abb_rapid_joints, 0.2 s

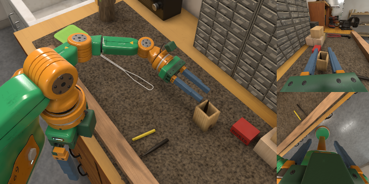R joints 157 -6 -119 58 -17 105 -125, 277 16 300, 0 0 -100, 0 -100 0, 80. L joints 51 73 -54 65 -24 41 -78, 528 336 139, 84 -49 -24, -48 -87 8, 34. Torso joints 823. Camera 432 -201 790, -11 61 -78, 98 17 -1
T_ROB_R: MoveAbsJ [157.4,-6.2,-118.8,57.6,-17.4,105.2,-124.7], vmax, fine, tool0;
T_ROB_R: g_MoveTo 80.0;
T_ROB_L: MoveAbsJ [51.0,72.7,-53.6,65.1,-24.1,40.9,-77.7], vmax, fine, tool0;
T_ROB_L: g_MoveTo 33.9;
Set_torso [822.8];

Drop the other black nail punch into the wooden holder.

T_ROB_R: MoveAbsJ [157.3,-6.2,-118.8,57.5,-17.4,105.2,-124.8], vmax, fine, tool0;
T_ROB_L: MoveAbsJ [61.6,75.7,-60.9,69.3,-36.8,42.6,-56.5], vmax, fine, tool0;
